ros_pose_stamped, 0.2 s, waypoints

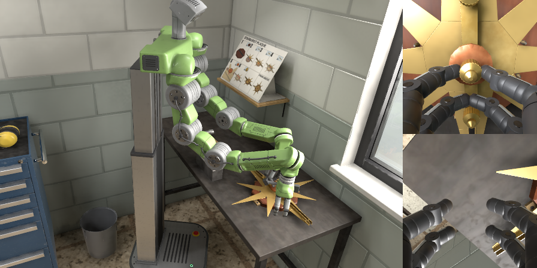R 521 -368 940, 0 0 -100, 18 98 0, 38, tips 18 -27 146, 18 27 146, -18 27 147, -18 -26 146. L 532 -107 888, -1 0 -100, -88 -47 0, 18, tips 19 17 146, 18 -17 146, -18 -5 142, -18 6 142. Base. Camera 240 -1458 1864, -5 88 -48, 100 8 5
right_pose: {position: {x: 0.5206, y: -0.3678, z: 0.9404}, orientation: {x: -0.091, y: -0.996, z: -0.001, w: 0.001}}
right_gripper: {position: 0.0380}
right_thumb: {thumb_x: 0.0185, thumb_y: -0.0269, thumb_z: 0.1465}
right_index: {index_x: 0.0184, index_y: 0.0271, index_z: 0.1463}
right_middle: {middle_x: -0.0184, middle_y: 0.0269, middle_z: 0.1465}
right_ring: {ring_x: -0.0184, ring_y: -0.0265, ring_z: 0.1461}
left_pose: {position: {x: 0.5324, y: -0.1073, z: 0.8877}, orientation: {x: 0.858, y: -0.514, z: -0.003, w: 0.001}}
left_gripper: {position: 0.0180}
left_thumb: {thumb_x: 0.0186, thumb_y: 0.0175, thumb_z: 0.1461}
left_index: {index_x: 0.0184, index_y: -0.0165, index_z: 0.1462}
left_middle: {middle_x: -0.0184, middle_y: -0.0054, middle_z: 0.1419}
left_ring: {ring_x: -0.0184, ring_y: 0.0058, ring_z: 0.1417}
base: {forward: 0.0000, left: 0.0000, turn_left: 0.000}

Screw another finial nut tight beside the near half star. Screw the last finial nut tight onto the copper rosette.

right_pose: {position: {x: 0.5207, y: -0.3680, z: 0.9402}, orientation: {x: -0.091, y: -0.996, z: 0.000, w: 0.001}}
right_gripper: {position: 0.0379}
right_index: {index_x: 0.0184, index_y: 0.0272, index_z: 0.1464}
right_middle: {middle_x: -0.0184, middle_y: 0.0268, middle_z: 0.1463}
right_ring: {ring_x: -0.0184, ring_y: -0.0261, ring_z: 0.1462}
left_pose: {position: {x: 0.5364, y: -0.1061, z: 0.8869}, orientation: {x: 0.792, y: -0.611, z: -0.003, w: 0.001}}
left_gripper: {position: 0.0031}
left_thumb: {thumb_x: 0.0185, thumb_y: -0.0002, thumb_z: 0.1384}
left_index: {index_x: 0.0184, index_y: 0.0074, index_z: 0.1354}
left_middle: {middle_x: -0.0184, middle_y: 0.0058, middle_z: 0.1360}
left_ring: {ring_x: -0.0184, ring_y: -0.0046, ring_z: 0.1364}
